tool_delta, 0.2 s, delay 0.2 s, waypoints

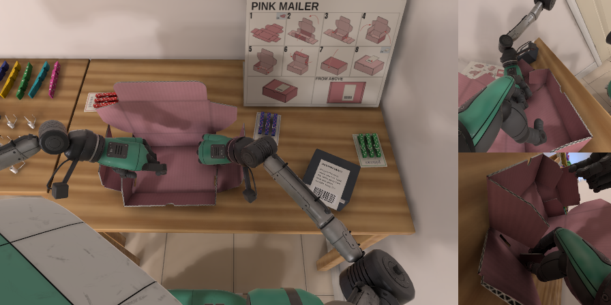R -46 755 415, -2 86 51, -100 -2 -2, 0, tips 14 38 124, 24 51 125, 7 50 124, -10 43 56, -22 42 51. L -196 672 313, 20 98 8, -98 20 1, 30, tips 16 -16 108, 16 -79 108, 6 -43 75, -10 -40 67, -21 -39 60. Base. Camera 781, 0 87 49, 100 0 0

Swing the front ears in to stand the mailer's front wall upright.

R504500509500501499500t507530486i494483492m498490495r500500500l501499501 L532519505512496501499t500500500i500499500m500500500r500500500l500500499 B500500500
